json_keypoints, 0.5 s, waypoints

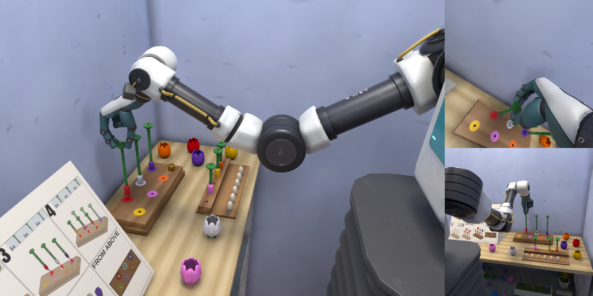R 672 -216 209, 0 0 -100, 100 -3 0, 20, tips 15 28 125, 24 63 125, 6 64 125, -10 41 62, -22 39 56. Base. Camera 292 452 597, 16 -86 -48, -98 -20 3
{"arm": {"points": [671.9, -215.9, 329.2, 652.0, -215.8, 209.1, 692.2, -217.0, 209.2], "thumb": [15.2, 28.2, 124.7], "index": [23.5, 63.0, 125.2], "middle": [6.5, 63.9, 125.3], "ring": [-9.8, 40.7, 61.6], "little": [-21.6, 39.5, 55.6]}, "base": [0.0, 0.0, 0.000]}

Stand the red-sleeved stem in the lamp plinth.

{"arm": {"points": [673.0, -215.5, 322.4, 660.3, -215.6, 202.4, 685.9, -216.4, 202.4], "thumb": [15.6, 31.9, 124.0], "index": [23.3, 61.5, 124.8], "middle": [6.4, 62.0, 124.7], "ring": [-9.8, 40.9, 61.5], "little": [-21.3, 39.5, 55.9]}}
